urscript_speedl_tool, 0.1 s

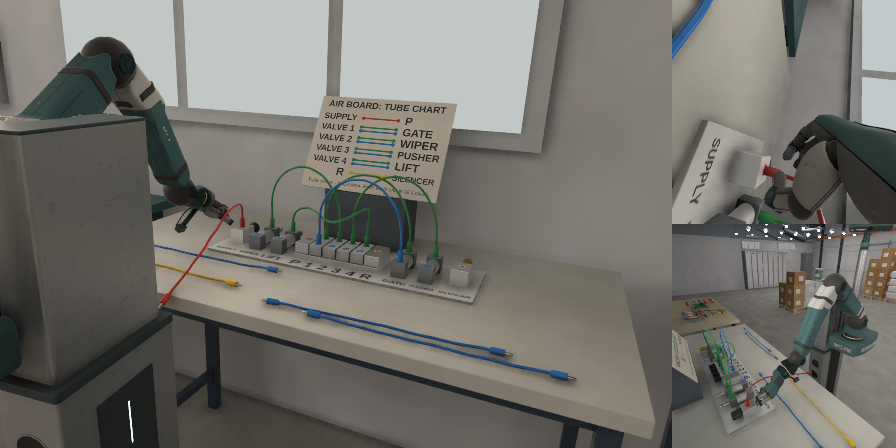R -286 423 1405, 70 60 39, -41 -10 91, 10, tips 17 29 107, 18 64 108, 7 43 72. Base. Camera 502, 1 29 96, 100 -4 0

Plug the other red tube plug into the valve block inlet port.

speedl(in_tool([0.021, -0.118, -0.142, 0.11, 0.10, -0.28]), a=5)
rq_move(230)
set_thumb([0.000, 0.000, 0.000])
set_index([0.000, 0.000, 0.000])
set_middle([0.000, 0.000, 0.000])
set_base([0.000, 0.000, 0.00])
